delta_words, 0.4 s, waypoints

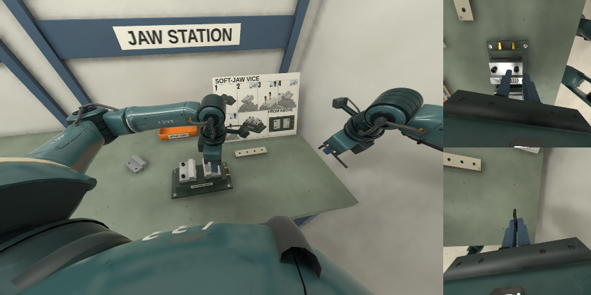R 346 346 325, 10 93 36, 86 -26 44, 5. L -22 397 303, 0 100 1, -7 1 -100, 24. Base. Head 20 46. Camera 521, 0 72 69, 100 0 0

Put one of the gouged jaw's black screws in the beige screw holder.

R close 5 L right 3 down 24 away 2 B500500500
